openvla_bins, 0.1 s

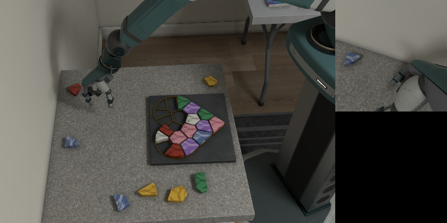R -212 -27 1320, 15 80 58, -92 -10 37, 35, tips 15 12 125, 15 81 125, 6 43 74. Base. Camera 1063, 0 -64 -77

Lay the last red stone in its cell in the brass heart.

108 121 135 119 136 147 95 128 128 128 128 128 128 128 128 128 128 128 128
